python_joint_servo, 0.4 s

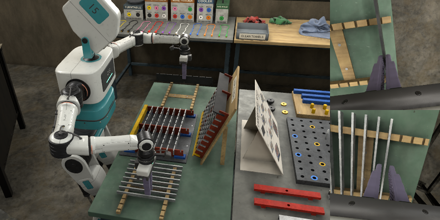R joints 85 79 -91 99 -92 84 25, 416 -455 58, 0 0 -100, -8 -100 0, 18. L joints 86 70 -87 70 89 -89 -3, 476 548 78, 0 0 -100, 6 100 0, 5. Torso joints 369. Base. Camera 643 -1403 1082, -13 83 -54, 99 14 -2
right.servo_j([1.485, 1.377, -1.588, 1.734, -1.603, 1.474, 0.442])
right.gripper.move(0.018)
left.servo_j([1.494, 1.217, -1.513, 1.215, 1.547, -1.551, -0.059])
left.gripper.move(0.005)
torso.move(0.369)
base.move(0.000, 0.000, 0.000)

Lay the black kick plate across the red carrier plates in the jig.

right.servo_j([1.492, 1.379, -1.597, 1.734, -1.601, 1.471, 0.440])
left.servo_j([1.593, 1.178, -1.511, 1.403, 1.558, -1.650, 0.414])
left.gripper.move(0.000)
